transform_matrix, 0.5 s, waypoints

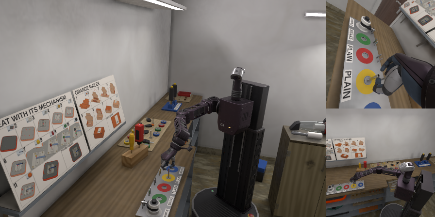R 663 40 71, 0 0 -100, 100 -7 0, 11, tips 14 22 91, 14 56 92, 5 36 62, -8 34 53, -18 33 47. Base. Camera 1469 925 817, -61 -72 -32, -77 64 4
matrix: 0.075 0.997 0.001 0.663 0.997 -0.075 -0.002 0.040 -0.002 0.001 -1.000 0.071; gripper: 0.011; thumb: 0.014 0.022 0.091; index: 0.014 0.056 0.092; middle: 0.005 0.036 0.062; ring: -0.008 0.034 0.053; little: -0.018 0.033 0.047
base: 0.000 0.000 0.000

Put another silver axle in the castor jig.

matrix: 0.078 0.997 0.001 0.613 0.997 -0.078 -0.003 -0.036 -0.003 0.001 -1.000 0.101; index: 0.015 0.057 0.091; ring: -0.008 0.034 0.055; little: -0.018 0.033 0.050
base: 0.000 0.000 -0.001
